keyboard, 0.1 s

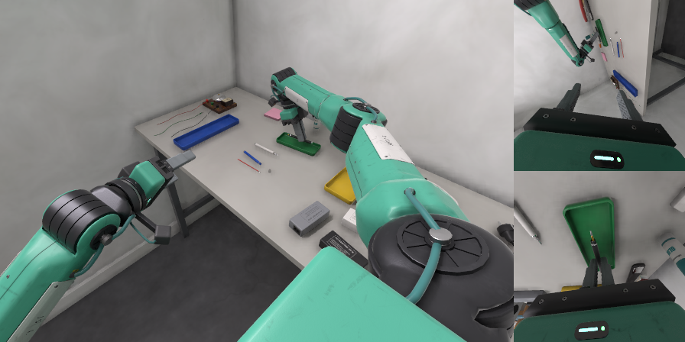R 165 529 791, 35 91 -24, 56 0 83, 8. L -161 352 411, 41 27 87, -61 79 5, 70. Camera 572, 0 66 75, 100 0 0

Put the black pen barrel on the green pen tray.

R> f2 x8
